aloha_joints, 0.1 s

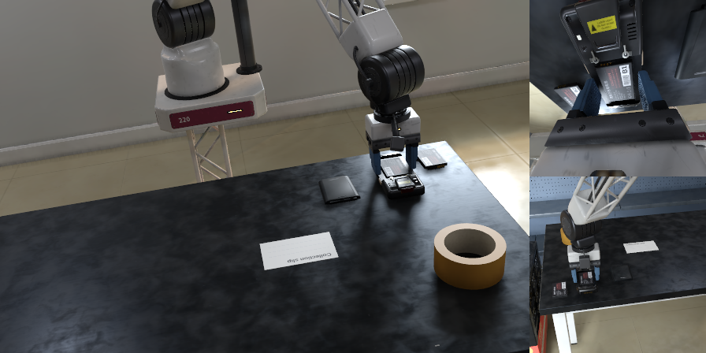R joints -26 30 22 85 0 43 26, 856 401 29, 0 1 -100, -2 -100 -1, 60. Camera 1891 95 636, -87 4 -49, 12 99 -13
[-0.446, 0.522, 0.376, 1.489, 0.008, 0.753, 0.459, 0.64]

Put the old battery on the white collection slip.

[-0.447, 0.521, 0.377, 1.491, -0.004, 0.748, 0.469, 0.36]
